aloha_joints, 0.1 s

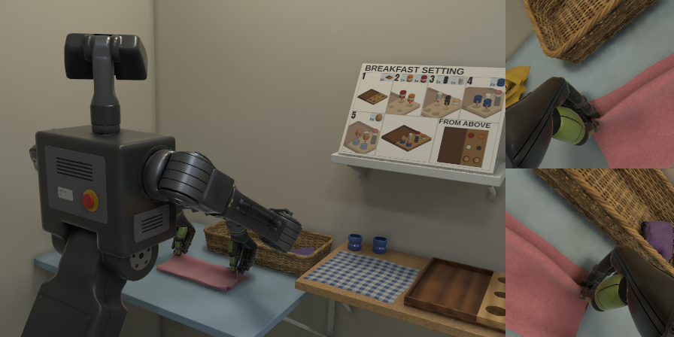R joints 55 18 -77 83 41 -77 61, 490 -28 36, -31 -1 -95, 95 6 -31, 0, tips 14 35 125, 21 50 126, 5 49 126, -13 47 121, -28 49 109. L joints 34 32 -43 92 33 -82 38, 490 198 34, -30 -1 -95, -95 -2 30, 0, tips 15 -35 123, 22 -49 125, 3 -48 125, -13 -47 122, -27 -49 110. Torso joints 473. Base. Camera -708 -872 707, 81 53 -23, 55 -83 2
[0.585, 0.565, -0.750, 1.610, 0.584, -1.426, 0.668, 0.00, 0.015, -0.035, 0.123, 0.022, -0.049, 0.125, 0.003, -0.048, 0.125, -0.013, -0.047, 0.122, -0.027, -0.049, 0.110, 0.967, 0.313, -1.340, 1.449, 0.713, -1.342, 1.062, 0.00, 0.014, 0.035, 0.125, 0.021, 0.050, 0.126, 0.005, 0.049, 0.126, -0.013, 0.047, 0.121, -0.028, 0.049, 0.109, 0.473, 0.000, 0.000, 0.000]

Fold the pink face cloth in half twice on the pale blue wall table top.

[0.585, 0.565, -0.750, 1.610, 0.584, -1.426, 0.668, 0.00, 0.019, -0.068, 0.108, 0.018, -0.028, 0.115, 0.005, -0.039, 0.120, -0.013, -0.047, 0.122, -0.027, -0.049, 0.110, 0.967, 0.313, -1.340, 1.448, 0.714, -1.342, 1.062, 0.00, 0.020, 0.072, 0.106, 0.019, 0.029, 0.116, 0.005, 0.037, 0.120, -0.013, 0.046, 0.121, -0.027, 0.049, 0.109, 0.473, 0.000, 0.000, 0.000]
